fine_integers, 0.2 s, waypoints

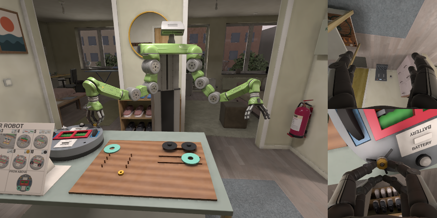R 252 -632 95, 0 -1 -100, -56 -83 1, 20, tips 18 -18 147, 18 18 147, -18 6 144, -18 -6 144. L 550 454 74, 41 -14 -90, 32 95 0, 126, tips 18 74 147, 18 -74 147, -18 -74 147, -18 74 147. Base. Camera 1327 -557 506, -89 33 -31, 35 94 -1
25231,-63236,9528,29956,-9195,-3,1985,1814,-1807,14656,1842,1778,14735,-1842,642,14365,-1842,-598,14366,55008,45409,7353,4422,26580,-1021,12610,1842,7399,14658,1842,-7403,14656,-1842,-7402,14656,-1842,7406,14655,0,0,0

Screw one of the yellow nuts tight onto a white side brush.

25229,-63201,9526,29936,-9296,-22,724,1814,-1602,14555,1842,1281,14585,-1842,492,14315,-1842,-397,14316,55024,45484,7247,4404,26596,-1067,12610,1842,7401,14657,1842,-7402,14656,-1842,-7401,14656,-1842,7408,14653,-2,12,1
